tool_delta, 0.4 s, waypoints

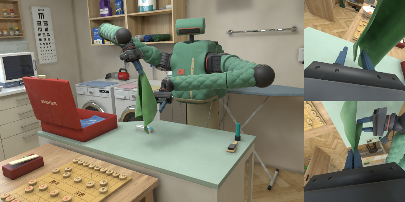R -62 174 1322, 41 87 -29, 57 0 82, 3. L 5 377 1333, -38 49 -79, -90 0 43, 41. Base. Camera 1375, -1 24 97, 100 5 0

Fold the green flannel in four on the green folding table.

R500500500500500500498 L500500500500500500495 B500500500
